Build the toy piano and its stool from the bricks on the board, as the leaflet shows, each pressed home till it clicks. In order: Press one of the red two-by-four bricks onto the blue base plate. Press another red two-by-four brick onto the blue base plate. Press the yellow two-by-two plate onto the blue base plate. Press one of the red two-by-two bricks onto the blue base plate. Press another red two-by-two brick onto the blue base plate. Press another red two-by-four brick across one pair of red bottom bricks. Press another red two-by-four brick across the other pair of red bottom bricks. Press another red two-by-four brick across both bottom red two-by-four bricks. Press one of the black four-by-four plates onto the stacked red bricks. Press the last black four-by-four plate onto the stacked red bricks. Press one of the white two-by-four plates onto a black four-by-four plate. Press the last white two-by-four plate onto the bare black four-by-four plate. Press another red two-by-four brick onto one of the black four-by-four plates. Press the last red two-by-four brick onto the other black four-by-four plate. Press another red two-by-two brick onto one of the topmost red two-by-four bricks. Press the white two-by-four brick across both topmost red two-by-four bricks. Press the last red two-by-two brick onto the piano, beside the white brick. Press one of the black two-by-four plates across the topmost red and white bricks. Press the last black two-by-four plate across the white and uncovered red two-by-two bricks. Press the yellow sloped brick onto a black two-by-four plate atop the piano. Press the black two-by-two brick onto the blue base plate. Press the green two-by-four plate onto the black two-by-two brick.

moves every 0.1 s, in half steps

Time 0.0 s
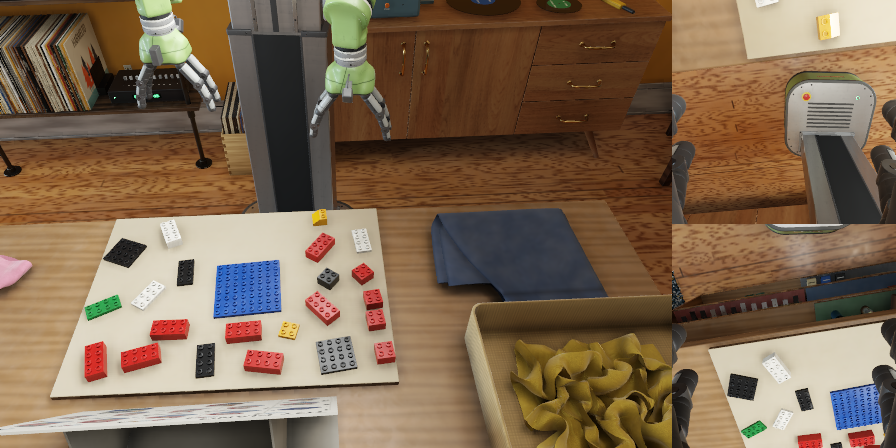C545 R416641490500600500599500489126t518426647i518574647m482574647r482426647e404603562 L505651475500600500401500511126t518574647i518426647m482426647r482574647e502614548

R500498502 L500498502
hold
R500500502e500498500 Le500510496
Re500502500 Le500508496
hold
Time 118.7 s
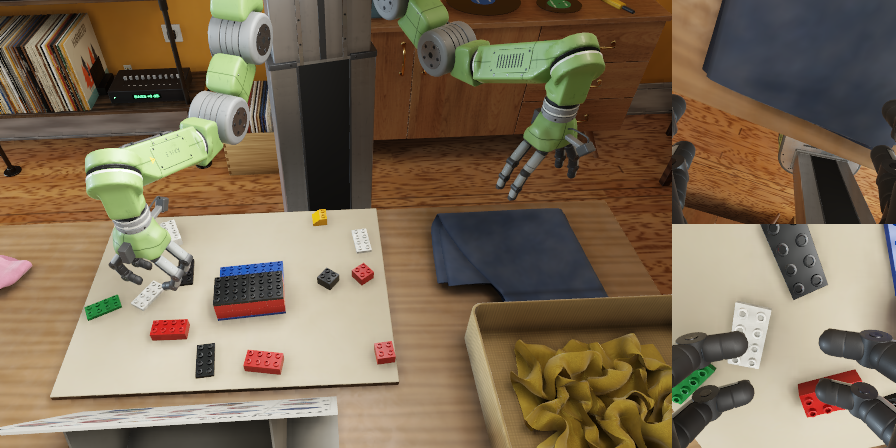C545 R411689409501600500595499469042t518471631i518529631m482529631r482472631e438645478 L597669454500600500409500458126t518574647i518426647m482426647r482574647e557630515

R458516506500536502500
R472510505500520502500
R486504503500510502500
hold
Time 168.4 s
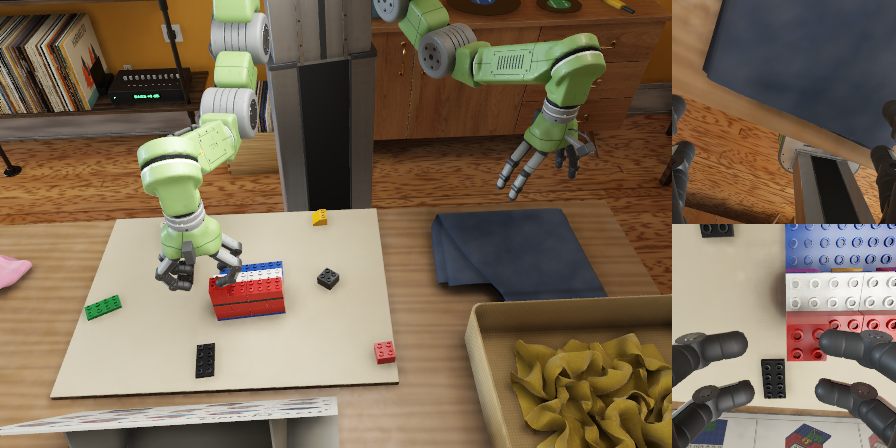C545 R439675397499600501599500513042t518471631i518529630m482528631r482472631e446637471 L598669454500600500409500458126t518574647i518426647m482426647r482574647e557630515

R404504566500488500500
R400516570500486500500
R402522570502484500500
R402526570502484502500
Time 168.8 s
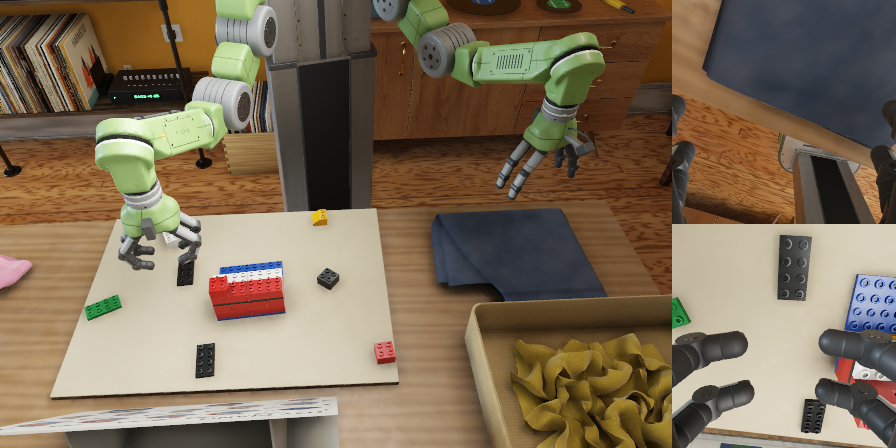C545 R417677413500600500597500523042t518471631i518529630m482528631r482472631e441639482 L597669454500600500409500458126t518574647i518426647m482426647r482574647e557630515

R403526572500484502500
R405526576500484502500
R407526578500484500500
R412526583500486500500
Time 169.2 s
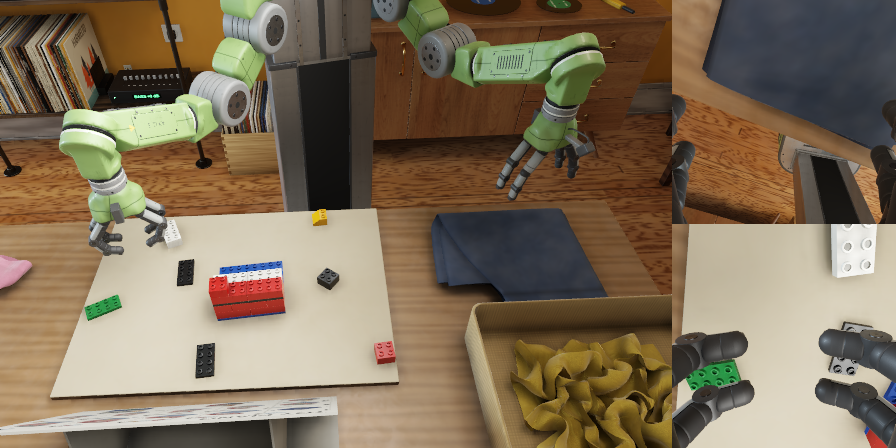C545 R396682428500600500594500535042t518471631i518529630m482528631r482472631e437641490 L597669454500600500409500458126t518574647i518426647m482426647r482574647e557630515

R422526588500488502500
R444522584502490502500
R465516572502492502500
R481510552
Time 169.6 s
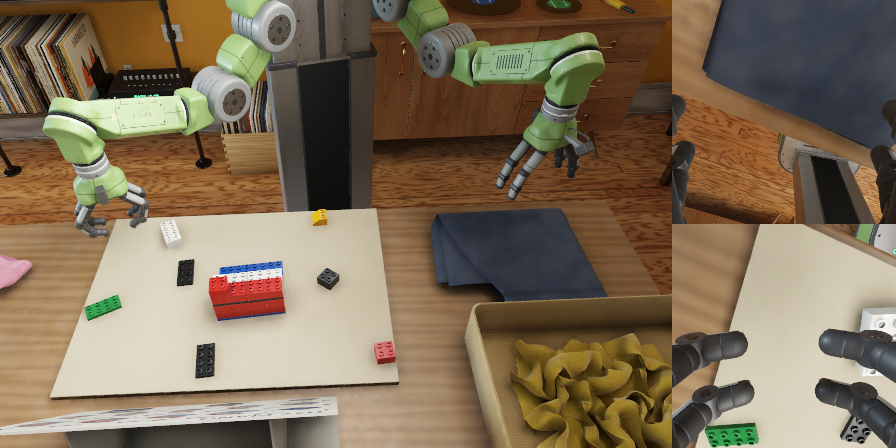C545 R384687445500600500591500542042t518471631i518529630m482528631r482472631e438642497 L597669454500600500409500458126t518574647i518426647m482426647r482574647e557630515

R491508533500498500500
R496502517
hold
hold
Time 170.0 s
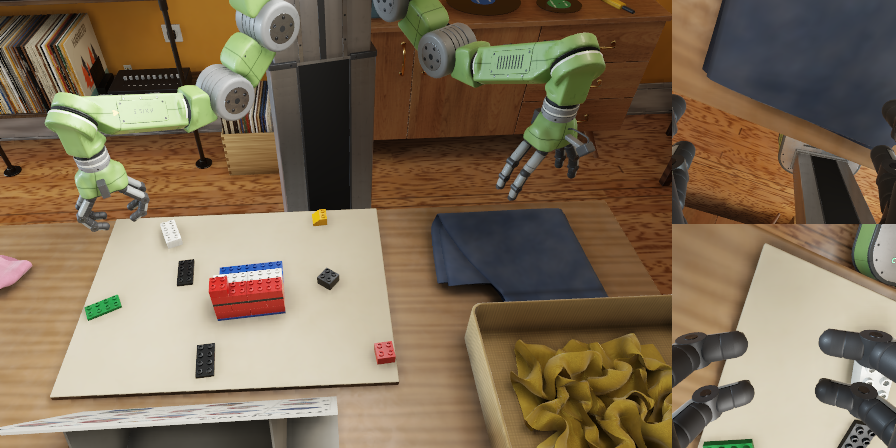C545 R382688450501600500590500543042t518471631i518529630m482528631r482472631e439643499 L597669454500600500409500458126t518574647i518426647m482426647r482574647e557630515

R500500502
B500501500
B502509500
B505524500
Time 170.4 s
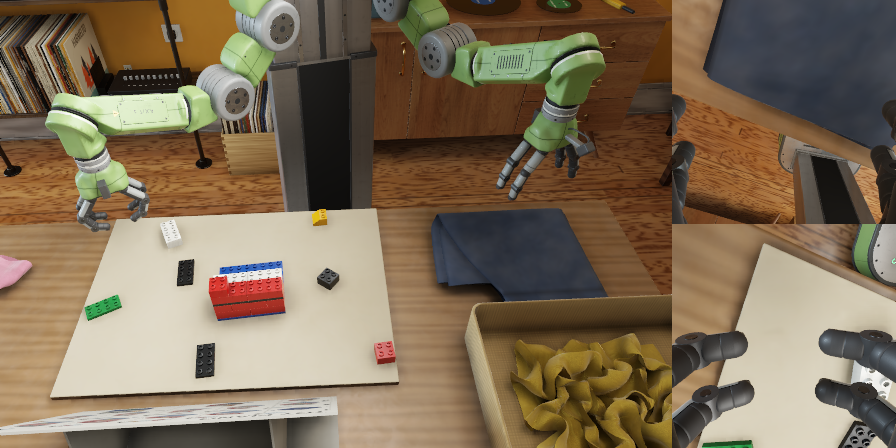C545 R383688450501600500590499543042t518471631i518529630m482528631r482472631e440643499 L598669454500600500409500458126t518574647i518426647m482426647r482574647e558630515

R506496501500500502500 B508538500
B510546499
B510546499
B508538500
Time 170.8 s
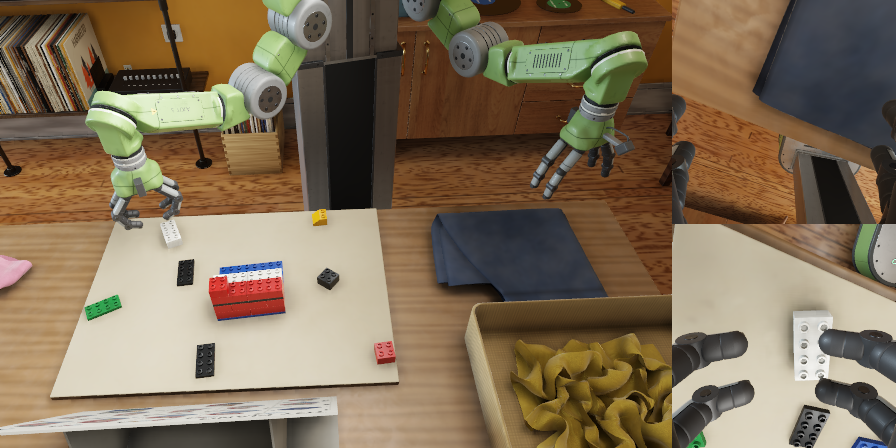C545 R403687450500600500590500543042t518471631i518529630m482528631r482472631e459643500 L618669454499600500409499458126t518574647i518426647m482426647r482574647e577630515

B505522500
hold
R480510502
hold
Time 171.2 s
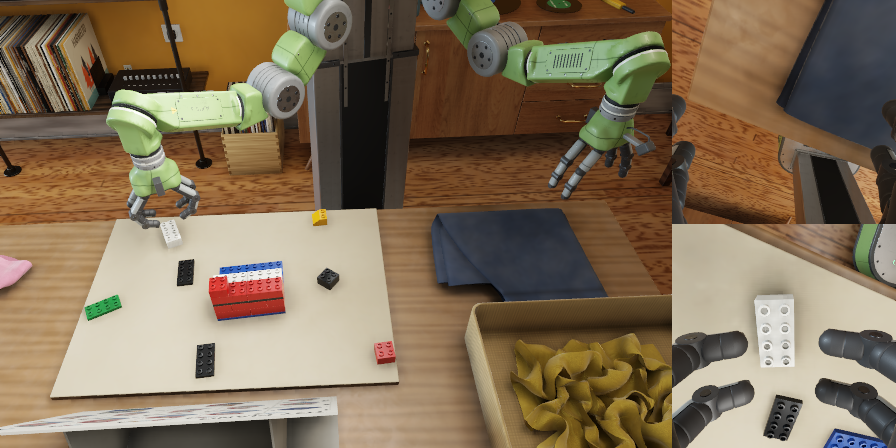C545 R407688450500600500590500543042t518471631i518529630m482528631r482472631e463643499 L622669454500600500409500458126t518574647i518426647m482426647r482574647e582630516

hold
hold
hold
hold
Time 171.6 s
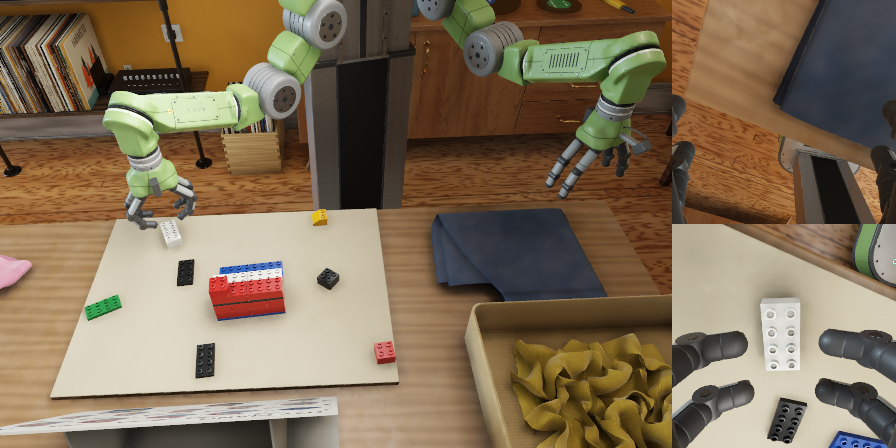C545 R407688450500600500590500543042t518471631i518529630m482528631r482472631e464643500 L622669454500600500409500458126t518574647i518426647m482426647r482574647e582630515

hold
hold
hold
R496520498
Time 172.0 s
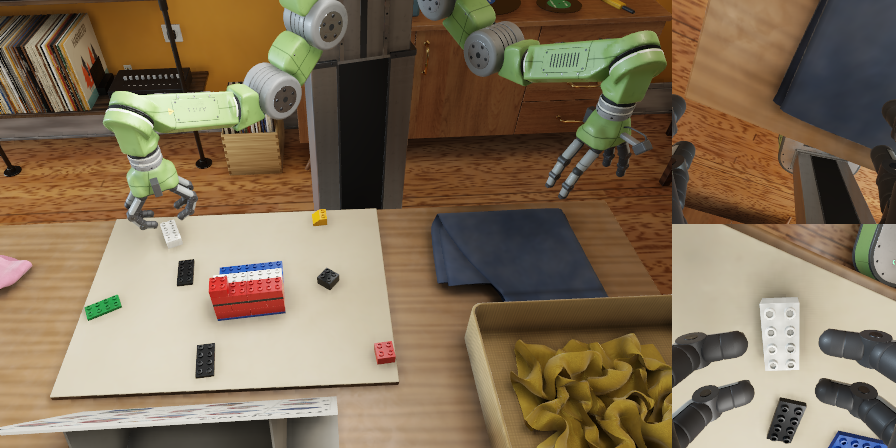C545 R407688450500600500590500543042t518471631i518529630m482528631r482472631e464643499 L622669454500600500409500458126t518574647i518426647m482426647r482574647e582630515

R494538497500498500500
R496542498
R498536500
R498526502
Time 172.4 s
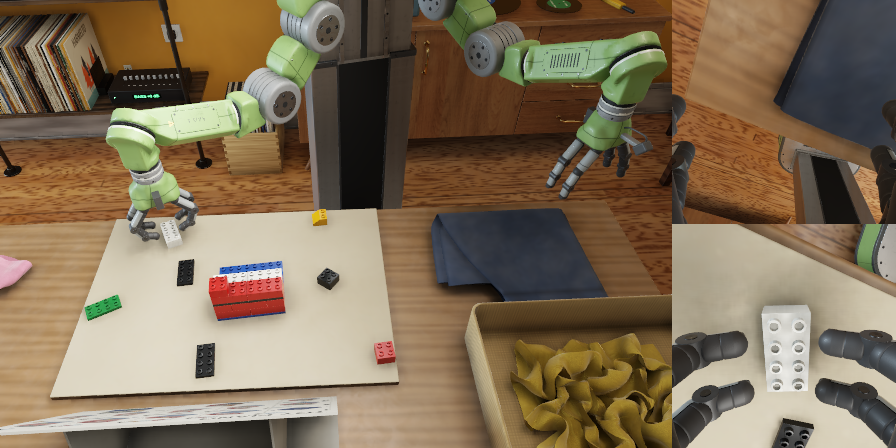C545 R406697449500600500590499543042t518471631i518529630m482528631r482472631e463646499 L622669454500600500409500458126t518574647i518426647m482426647r482574647e582630515

R498516504
R500508502
R502502502
hold
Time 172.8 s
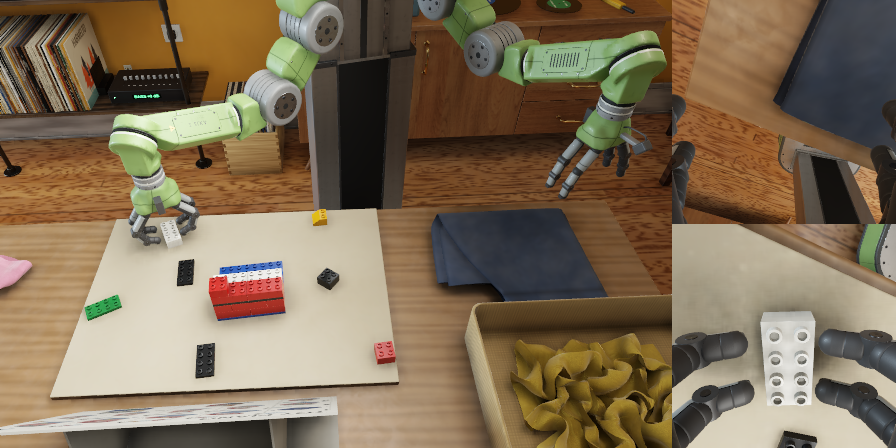C545 R406699450500600500590500543042t518471631i518529630m482528631r482472631e463647499 L622669454500600500409500458126t518574647i518426647m482426647r482574647e582630515

R500498502
Rt500504500i500498500m500497500r500503500
Rt500506500i500495500m500495500r500505500
R500498502m500495500r500505500
